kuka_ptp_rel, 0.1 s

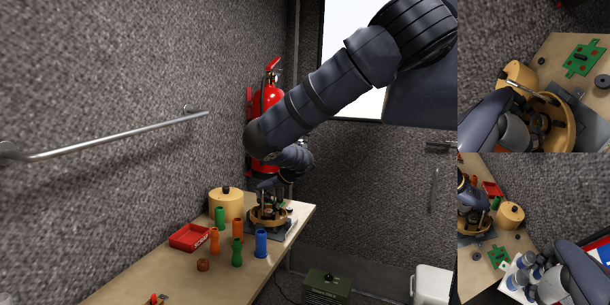R joints 90 70 -122 108 71 -22 11, 485 -295 977, 0 0 -100, 80 60 0, 12, tips 15 28 124, 15 66 125, 6 45 62, -10 43 56, -22 42 51. L joints 52 7 -105 81 13 -75 90, 464 -31 816, 3 17 -98, -99 12 -1, 15, tips 15 -26 124, 15 -67 125, 7 -45 62, -10 -42 56, -22 -41 52. Torso joints 846. Base. Camera -20 852 1305, 57 -78 -27, -81 -58 -2

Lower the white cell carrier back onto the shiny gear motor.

R: GRIP(0.0)
L: GRIP(17.0)
L: SET_thumb({thumb_x -0.2, thumb_y 7.9, thumb_z 1.1})
L: SET_index({index_x -0.8, index_y -7.9, index_z 1.2})
